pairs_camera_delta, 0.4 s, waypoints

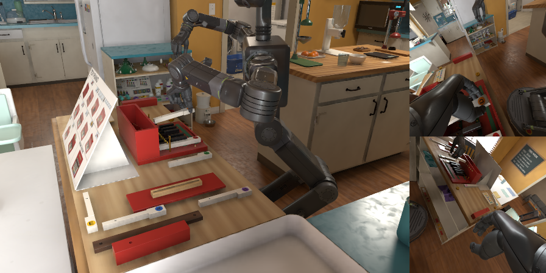R -120 -415 1704, -1 91 42, -53 35 -77, 22, tips 15 29 124, 23 66 126, 6 65 126, -10 40 66, -21 39 60. L -64 -108 1213, 23 81 54, 49 39 -78, 19, tips 16 -29 125, 21 -63 126, 5 -63 125, -10 -40 66, -21 -39 59. Base. Camera 1416, 1 -91 -42

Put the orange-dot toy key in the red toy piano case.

R: position x=+0 y=+0 z=+0 rotation rx=+0.1 ry=+0.0 rz=+0.0 grip=+1 thumb thumb_x=+0 thumb_y=+0 thumb_z=+1 ring ring_x=+0 ring_y=+0 ring_z=+0 little little_x=+0 little_y=+0 little_z=+0 | L: position x=+12 y=+53 z=-20 rotation rx=-0.2 ry=+4.8 rz=+1.4 grip=-15 thumb thumb_x=+1 thumb_y=-20 thumb_z=-6 index index_x=-1 index_y=+10 index_z=-3 middle middle_x=+0 middle_y=+9 middle_z=-4 ring ring_x=+0 ring_y=+0 ring_z=+0 little little_x=+0 little_y=+0 little_z=+0 | base forward=+0 left=+0 turn_left=+0.0
